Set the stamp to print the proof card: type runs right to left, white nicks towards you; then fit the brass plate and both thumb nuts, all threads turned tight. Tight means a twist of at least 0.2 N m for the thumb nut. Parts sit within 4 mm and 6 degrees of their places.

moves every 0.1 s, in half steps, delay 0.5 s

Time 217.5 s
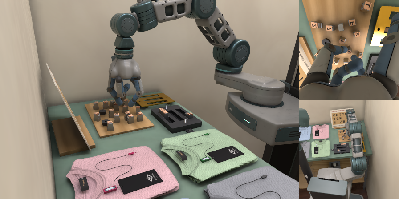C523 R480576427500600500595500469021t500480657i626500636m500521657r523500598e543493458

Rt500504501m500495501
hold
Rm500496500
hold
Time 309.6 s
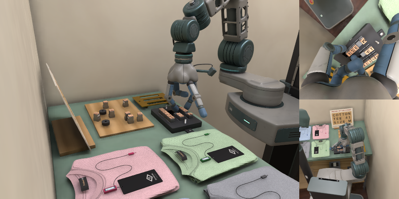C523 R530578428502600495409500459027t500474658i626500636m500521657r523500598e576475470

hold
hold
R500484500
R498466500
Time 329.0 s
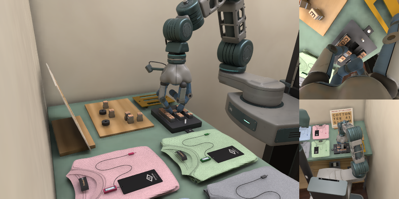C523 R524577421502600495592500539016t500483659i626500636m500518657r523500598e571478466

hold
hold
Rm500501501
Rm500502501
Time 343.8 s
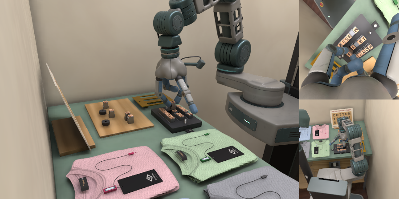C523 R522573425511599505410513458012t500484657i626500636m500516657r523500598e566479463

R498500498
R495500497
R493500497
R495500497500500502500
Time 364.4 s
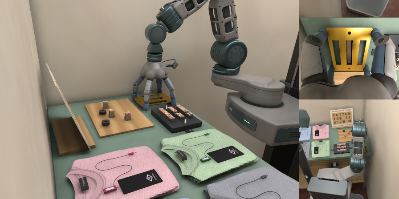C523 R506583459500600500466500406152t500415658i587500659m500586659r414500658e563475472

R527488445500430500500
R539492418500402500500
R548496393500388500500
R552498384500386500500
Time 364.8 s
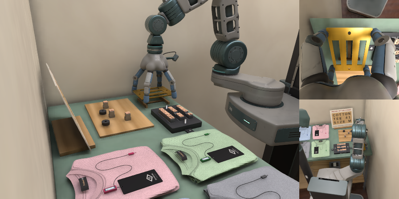C523 R506575459500600500467500406152t500415658i587500659m500586659r414500658e567473473

R551500390500388498500
R546504404500392498500
R532508431500416500500
R520510459500444500500
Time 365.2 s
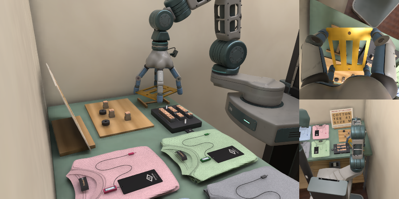C523 R511571448500600500514500401152t500415658i587500659m500586659r414500658e571472471

R510514481500472500500
R503520495m501466505
R500518500
R500512502
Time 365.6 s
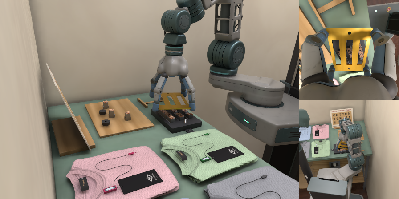C523 R522572425500600500582500443152t500415658i587500659m500586659r414500658e571472465

R500506500
Ri465501505m501466505r535501505
Ri465501505m501466505r535501505
Ri465501505m501466505r535501505
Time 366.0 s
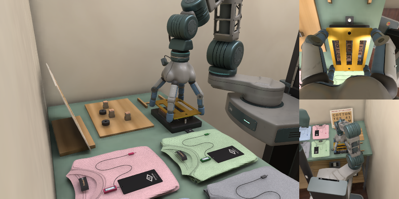C523 R525575419500600501594501467152t500415658i587500659m500586659r414500658e569473461

Ri465501505m501466504r534501504
Ri465501505m501466505r534501504
Ri465501505m501466505r534501504
Ri465501505m501466505r534501504
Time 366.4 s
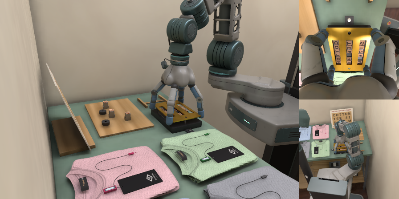C523 R525578419500600500594500466152t500415658i587500659m500586659r414500659e568473461

Ri465501505m502466504r534501504
Ri465501505m502466504r534501504
Ri465501505m502466505r534501504
R500500500i465501505m502466505r534501504
R500502500i465501505m502466505r534501504
R500504500i465501505m502466504r534501504
R500506500i465501505m502466504r534501504
R500508500i465501505m502466505r534501504
R500508500i465501505m502466505r534501504
R500506500i465501505m502466505r534501504
R500504500i464501505m502466505r534501504
R500498500i464501505m502466505r534501504
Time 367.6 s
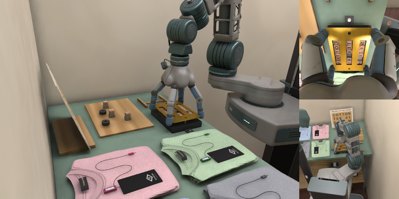C523 R525578419500600500594500466152t500415658i587500659m500586659r414500659e568473460

Ri464501505m502466505r534501504
Ri464501505m502466505r534501504
Ri464501505m502466505r534501504
Ri464501505m502466505r534501504
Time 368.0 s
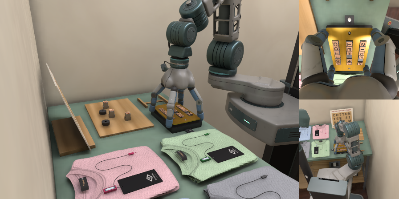C523 R524580419500600500594500466152t500415658i587500659m500586659r414500659e567473460

Ri464501505m502466505r534501504
R500500500500500500500t500517503i472501505m502473504r527501504
Rt500506502i489500503m501490503r510500503
R500500502t500499500i501500500m500501500r499500500
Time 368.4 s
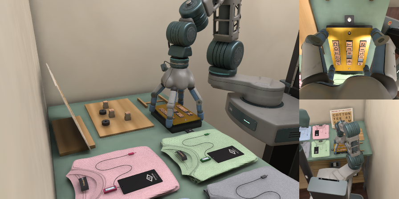C523 R524580419500600500594500466152t500415658i587500659m500586659r414500659e567473460

Rt500497500i503500500m500503500r497500500
Rt500496500r497500500
hold
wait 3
R500492500
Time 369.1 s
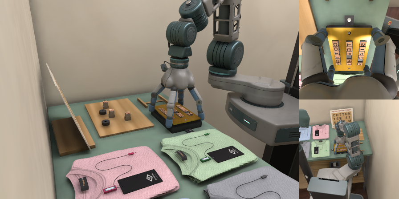C523 R525580419500600500594500466157t500413658i590500658m500589658r412500658e567473460

R500480500
R500470500t500498500i501500500m500501500r499500500
R500466500i502500500m500502500r498500500
R500476500t500498499i502500499m500503499r498500499
R500490500r498500499
Ri501500499
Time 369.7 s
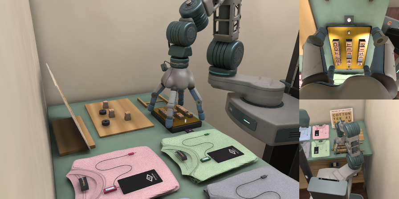C523 R525579419500600500594500466160t500410658i591500659m500590659r410500658e568473460

Rt500499500
hold
hold
hold
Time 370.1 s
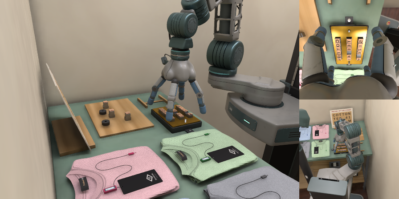C523 R525573420500600500594500466160t500408658i592500658m500592658r408500658e570472462

R488494501500506500500t500511500i489500500m500490500r511500500
R472488502500514500500t500512500i488500500m500488500r512500500
R444486504500524500500t500511500i489500500r511500500
R419490506500532500500t500511499i490500499m500490499r511500499
R397494508500536500500t500512500i489500500m500490500r511500500
R385496509500538500500t500512500i489500500m500489500r511500500
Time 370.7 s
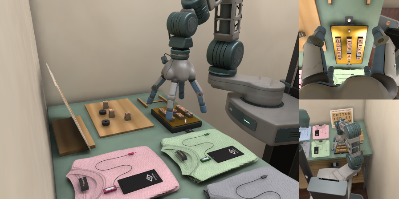C523 R524573419500600500594500466160t500407657i593500658m500593658r407500657e570472462

R379498510500538500500t500512500i488500500m500489500r512500500
R377500511500536502500t500512500i489500500m500489500r511500500
R377502509500536502500t500512500i489500500m500489500r511500500
R381502508500538502500t500512500i489500500m500489500r512500500
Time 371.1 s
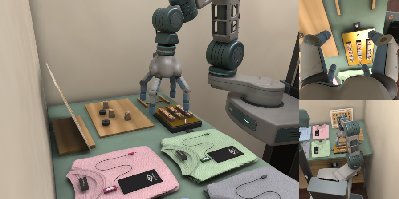C523 R511570420500600500586500448137t500423657i579500658m500579658r422500658e565473459

R391506508500538502500t500512500i488500500m500489500r512500500
R405508507499536504500t500512500i488500500m500489500r512500500
R433510505499528504500t500512500i488500500m500488500r512500500
R459512501500518502500t500512500i488500500m500488500r512500500
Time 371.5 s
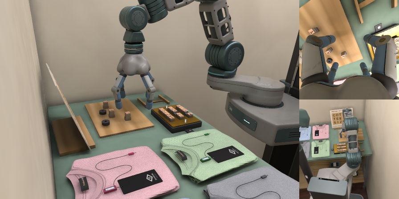C523 R486570423501600500569499427109t500438657i565500658m500566658r435500658e548479452

R482508500500508502500t500512500i488500500m500488500r512500500
R494504499t500512500i487500500m500487500r513500500
Rt500505500i487500500m500487500r513500500
R502500500500500500500t500505500i489500500m500487500r508500500
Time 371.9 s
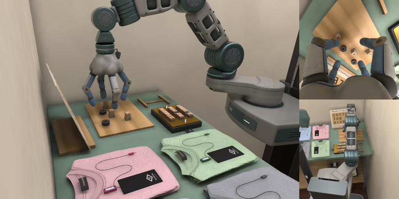C523 R464571425501600500547499412082t500452658i552500658m500554658r448500658e532488447

R500500500t500503500i494500500m500494500r506500500
Rt500501499i498500499m500498499r502500499
Rt500506498i492500497m500493497r509500497
Rt500501499i498500499m500498499r502500499
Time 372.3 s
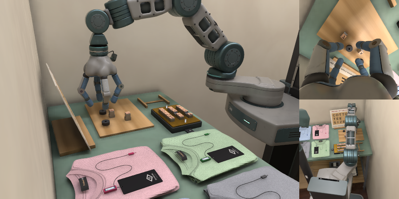C523 R460573425500600500542500409054t500467658i538500658m500540658r462500658e528492445

Rt500505499i492500498m500492498r507500498
Rt500507498i488500496m500487496r511500496
R500502498t500509497i485500494m500484494r515500494
R500510498t500496502i506500502m500505502r495500502
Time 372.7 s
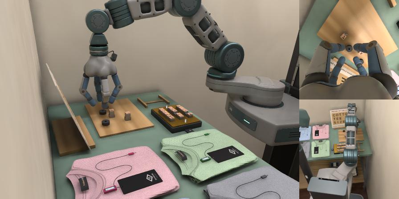C523 R460573425500600500542500409042t500470657i530500657m500531658r469500657e528492446

R500518498i511500504
R500526498
R500530500
R500526500
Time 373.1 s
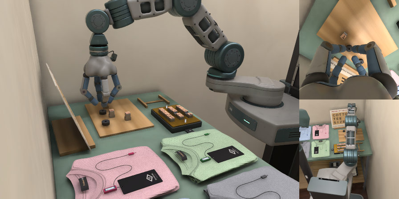C523 R460573425500600500542500409025t500477655i521500654m500521655r479500654e528492446

R500520500
R500514500
R500508500
hold
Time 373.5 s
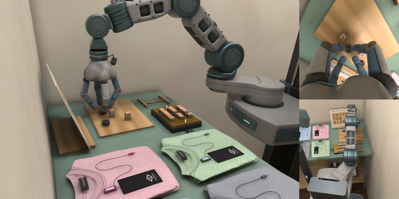C523 R460577424500600500542500409037t500472658i528500657m500528657r473500657e527493445

hold
hold
Rt500506500i495500500m500495500r504500500
hold
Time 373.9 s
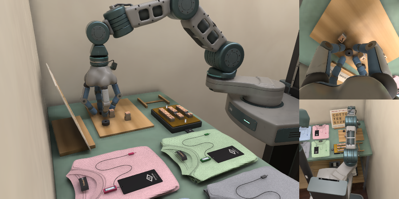C523 R460581424500600500542500409038t500471658i529500657m500529657r472500657e526494445

Rt500506500r504500500
Rt500505500i495500500m500495500r504500500
Ri495500500m500495500r504500500
Rr504500500
Rt500503498i497500498m500497498r503500498
Rt500507496i491500495m500491495r509500496
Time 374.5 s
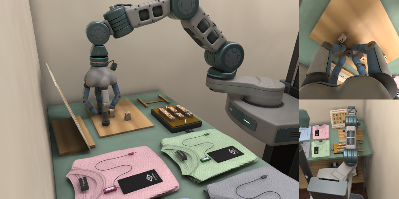C523 R460581424500600500542500409032t500475658i526500657m500526657r474500657e526494445

Rt500510495i487500493m500487493r512500494
Rt500508497i489500495m500489495r509500496
Rt500509496i487500494m500486493r511500494
Rm500485493r512500494
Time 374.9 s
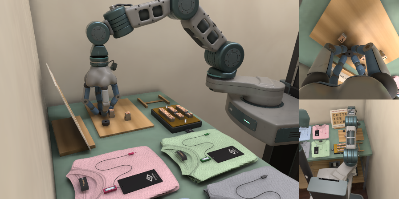C523 R460581424500600500542500409024t500479658i522500658m500522658r478500657e526494445

Rm500486493
R500494500r510500495
R500480500
R500466500
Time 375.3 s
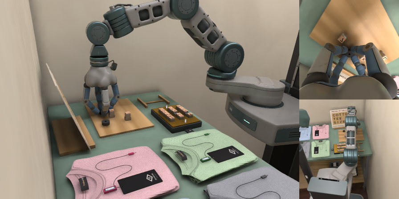C523 R460581424500600500542500409021t500481657i520500656m500521657r480500656e526494445

R500458500
R506462501500496500500
R517474502500492500500
R538488506500482500500
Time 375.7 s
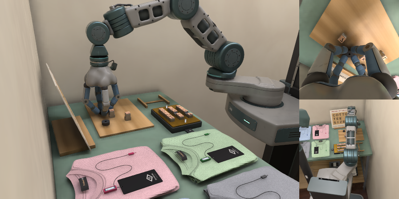C523 R460581424500600500542500409020t500481657i520500656m500521656r481500656e526494445

R560492511500472500500e547470528
R583494514500466500500
R598494519500464500500i486500494m500485493r511500495
R606496517500462498500t500510495i484500492m500483491r513500493
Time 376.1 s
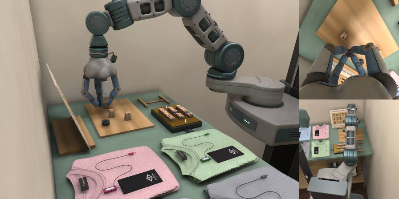C523 R461573424500600500543500410020t500481657i520500656m500521656r480500656e528491445

R610498517500462498500t500512494i482500490m500481490r515500492
R611500519502462498500i481500490m500480490r516500492
R609502519502462498500t500512494
R602502518500464498500m500480489r517500492
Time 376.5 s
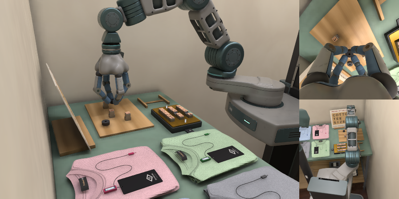C523 R472571426499600500558500419020t500481657i520500656m500521656r480500656e538485450

R594504516500464498500
R572506511500468498500
R546508506502476498500
R525510503500486498500
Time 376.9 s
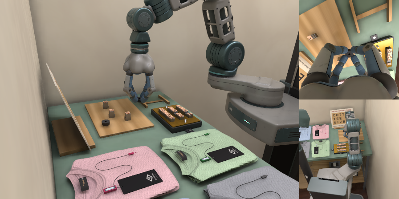C523 R495571430499600500578501438020t500482656i519500656m500520656r481500656e555476458

R511510502t500508496i488500494m500487493r509501495
R502510502m500487494
R498508500
Rr510501495
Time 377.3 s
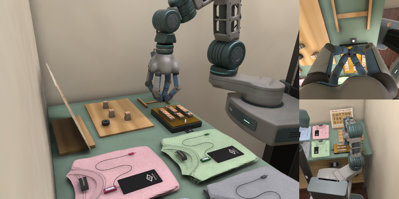C523 R515572433499600500592501460019t500482656i519500656m500520656r481500656e569473466

R500502500i487501494m500485493r511501495
hold
hold
hold
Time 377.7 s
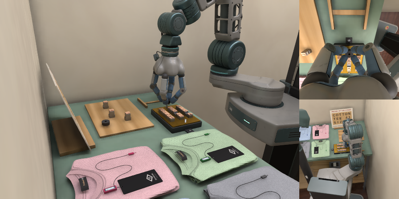C523 R518574434500600500594500466020t500481656i520500656m500521656r480500656e571472467

hold
R500504500
R500508500
R500510500
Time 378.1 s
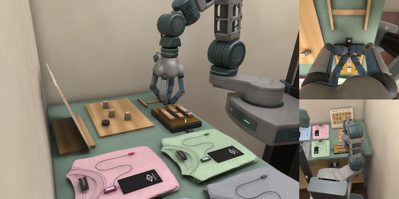C523 R518575434500600500594500465020t500481656i520500656m500521656r480500656e570472467

R500510500
R500510500
R500508500
hold
R500500500t500511495i483501491m500482490r515501493
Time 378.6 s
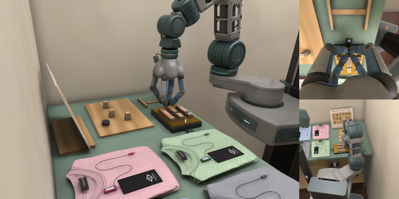C523 R518576434500600500594500465020t500481656i520500656m500521656r480500656e570473467

Rt500512494i482501490m500480489r516501492
Ri482501490r516501492
Ri482501490m500481490r515501492
hold
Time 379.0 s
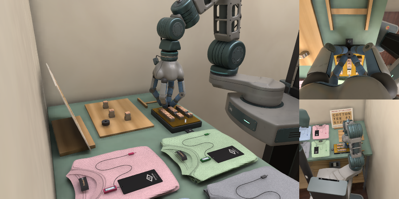C523 R518577434500600500594500465020t500481656i520500656m500520656r480500656e569473466

hold
Rt500509496i486501493m500484492r512501494
R500500502t500504498i494500497m500494497r505500498
Rt500499500i501500500m500501500r499500500
Rt500498500i502500500m500502500r498500500
R500500500502500500500
R500496500
R500488500500498500500
R500482500500486500500
R500480500500472500500t500499500m500499500r501500500
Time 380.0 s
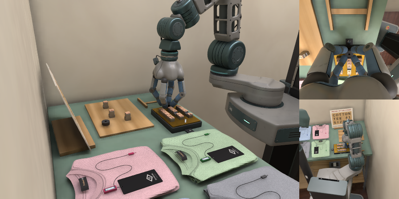C523 R518577434500600499594500465022t500480657i521500656m500522656r479500656e569473466

R502486498500476500500t500498501i501500501m500500501r499500501
Rt500497501i502500501m500501501
Rr498500501
Ri502500501
